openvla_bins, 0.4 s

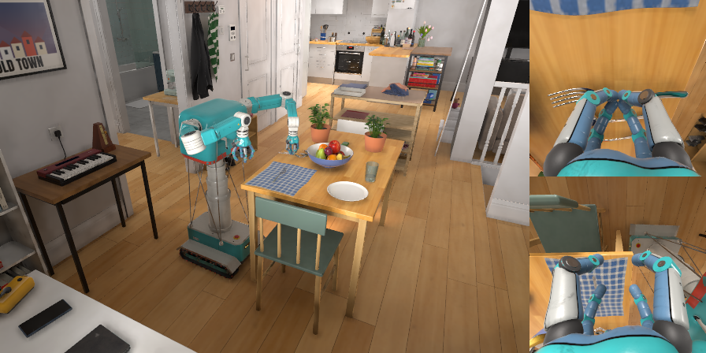R -113 -98 1815, 0 89 45, -29 -43 85, 55, tips 0 -34 123, 34 0 123, 0 34 123, -34 0 123. L 184 -158 2281, 0 90 45, -95 14 -27, 5, tips 0 9 122, 8 0 122, 0 -9 122, -9 0 122. Base. Camera 931, -1 -89 -45

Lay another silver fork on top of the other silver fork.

128 128 128 128 128 128 112 128 128 128 128 128 128 128 128 128 128 128 128 124 120 127 128 128 128 0 128 128 128 128 128 128 128 128 128 128 128 128 128 128 128
